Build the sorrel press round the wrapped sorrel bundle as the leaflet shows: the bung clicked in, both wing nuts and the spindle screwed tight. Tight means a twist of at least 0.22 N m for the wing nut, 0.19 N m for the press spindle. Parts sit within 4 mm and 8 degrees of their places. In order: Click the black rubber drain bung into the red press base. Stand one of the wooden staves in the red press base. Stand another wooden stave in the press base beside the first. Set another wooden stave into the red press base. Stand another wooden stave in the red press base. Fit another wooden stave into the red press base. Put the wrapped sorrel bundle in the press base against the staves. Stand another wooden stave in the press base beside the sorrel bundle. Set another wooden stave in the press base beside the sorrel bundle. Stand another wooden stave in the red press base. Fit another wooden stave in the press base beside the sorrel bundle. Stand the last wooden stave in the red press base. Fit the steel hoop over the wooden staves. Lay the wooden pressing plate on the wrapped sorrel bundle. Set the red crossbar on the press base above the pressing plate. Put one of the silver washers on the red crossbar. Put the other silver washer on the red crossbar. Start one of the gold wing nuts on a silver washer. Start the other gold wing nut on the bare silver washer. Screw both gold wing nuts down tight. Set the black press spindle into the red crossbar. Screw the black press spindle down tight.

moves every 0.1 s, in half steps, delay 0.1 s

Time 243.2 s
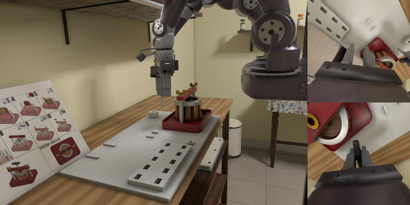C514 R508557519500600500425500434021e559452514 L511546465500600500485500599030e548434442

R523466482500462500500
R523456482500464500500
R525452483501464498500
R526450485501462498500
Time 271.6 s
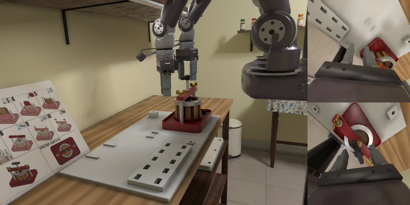C514 R536540514501600501433501575066e583432510 L511546465500600500485500599030e548435442

R503500499500390500500
R503498499498390499500
R504498499498390499500
R502498501500390500500
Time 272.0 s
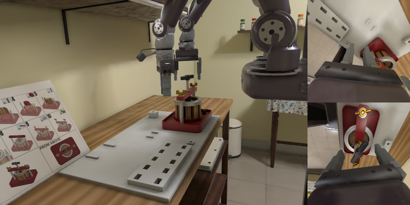C514 R536540514501600500401501490092e583432510 L511546465500600500485500599030e548435442

R502500501500390500500
R503500499498390499500
R503498499498392499500
R502498501500392500500
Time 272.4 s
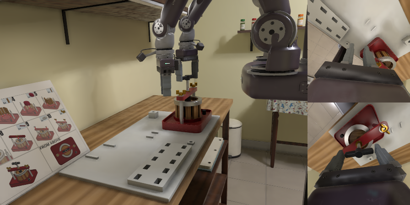C514 R536540514501600500433501425092e583432510 L511546465500600500485500599030e548435442

R502498501500390500500
R503498499500390500460
R503498499500390500460
R503498499500406500460
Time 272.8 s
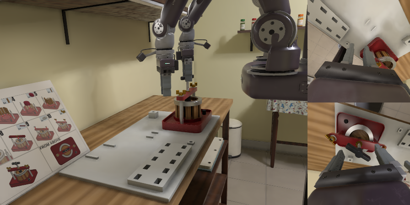C514 R536540514501600501510500401080e583432510 L511546465500600500485500599030e548435442

R502498501500484500460
R502498501500566500460
R502500501500604500478
R502498501500612500500
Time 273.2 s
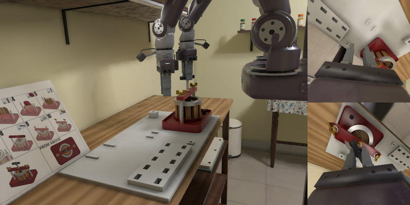C514 R536540514501600501526500403021e583432510 L511546465500600500485500599030e548435442

R502498501502610501500
R502498501502610501500
R502498501502610501500
R502498501502610501500
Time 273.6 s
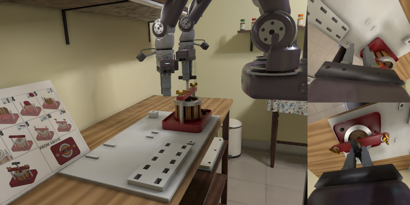C514 R536540514501600500445501417021e583432510 L511546465500600500485500599030e548435442

R502498501502610501500
R502498501503610499500
R502496501503610499500
R502496501503606499500
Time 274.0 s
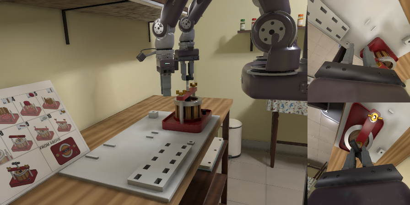C514 R536540514501600500401501486021e583432510 L511546465500600500485500599030e548435442

R502496501503598499500
R502496501503586499500
R502496501502574501500
R502496501500564500500
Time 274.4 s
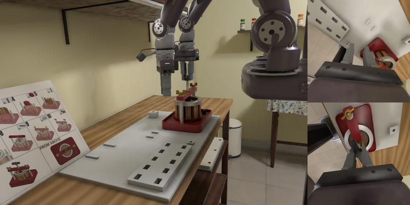C514 R536540514501600500417501556021e583432510 L511546465500600500485500599030e548435442

R502496501500554500500
R502496501502548501500
R502496501501542498500
R502496501501534498500
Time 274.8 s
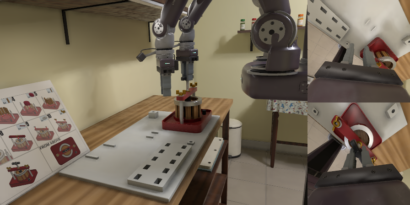C514 R536540514501600500448500585021e583432510 L511546465500600500485500599030e548435442

R502496501501520498500
hold
hold
R502496501500502500525
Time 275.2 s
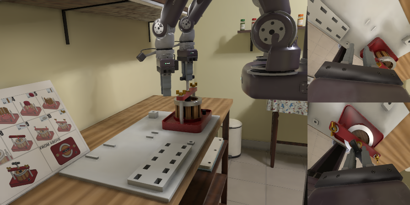C514 R536540514501600500462500592021e583432510 L511546465500600500485500599030e548435442

hold
hold
R504498499501500498500
R504494499
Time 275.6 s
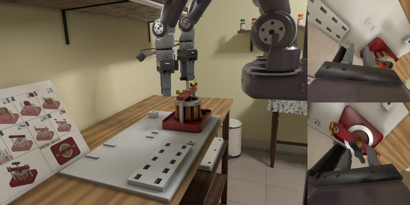C514 R536540514501600500462500593046e583432510 L511546465500600500485500599030e548435442

R503476499
R503456499
R504448499
R506448502
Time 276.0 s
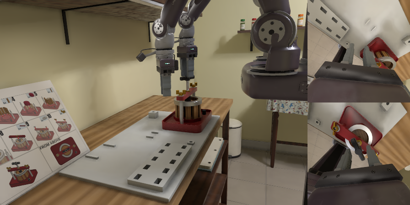C514 R536535514501600500462500593046e586430510 L511546465500600500485500599030e548435442

R515466513500500500500
R526482530
R543492548499500502500
R558498561
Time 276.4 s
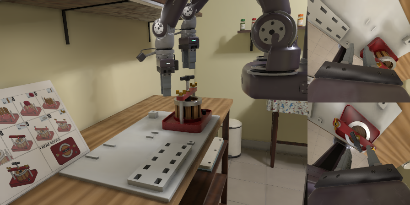C514 R540527518501600500462500593046e594426511 L511546465500600500485500599030e548435442

R565502570
R569504573
R564506569
R557504563
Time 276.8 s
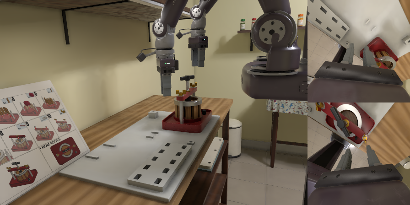C514 R554528533500600499462501593046e602424515 L511546465500600500485500599030e548435442

R545502548
R532502531e508494509
R518502516e500492506 Le497500501
R508500507
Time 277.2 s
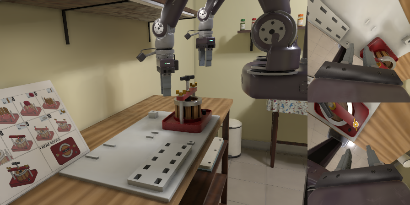C514 R561529542500600499462501593046e605423517 L511546465500600500485500599030e548434442

hold
R502498501502500501500
hold
hold
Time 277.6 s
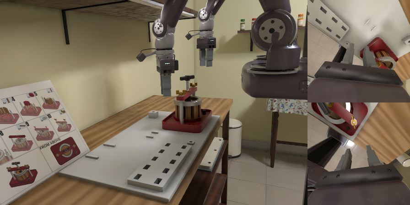C514 R562529543500600500462500593046e604423518 L511546465500600500485500599030e548434442

hold
hold
hold
hold
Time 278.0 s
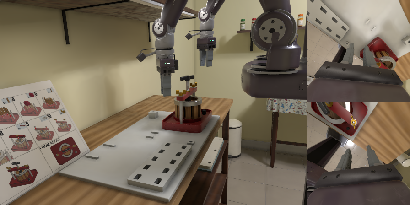C514 R562529543500600500462500593046e604423518 L511546465500600500485500599030e548434442

hold
hold
hold
hold
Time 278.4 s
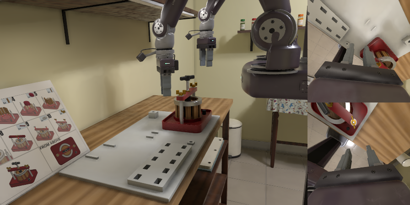C514 R562529543500600500462500593046e604423518 L511546465500600500485500599030e548434442

done
